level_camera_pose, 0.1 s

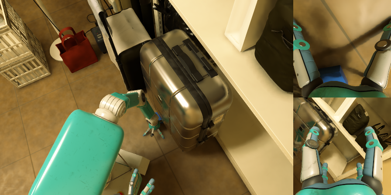R -80 891 98, 62 7 78, 78 5 -62, 126, tips 0 -73 123, 72 0 123, 0 72 123, -72 0 123. L -124 1732 597, 3 100 2, -82 4 -56, 126, tips 0 105 99, 103 0 101, 0 -105 99, -104 0 101. Camera 1724, -10 89 44, 99 11 0
R480723275562507578578505438126t500500500i500500500m500500500r500500500 L469933399503600502418504444126t500500500i500500500m500500500r500500500

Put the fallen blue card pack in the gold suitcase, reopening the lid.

L466933404503600502418504443126i502500498m500499498r498500498
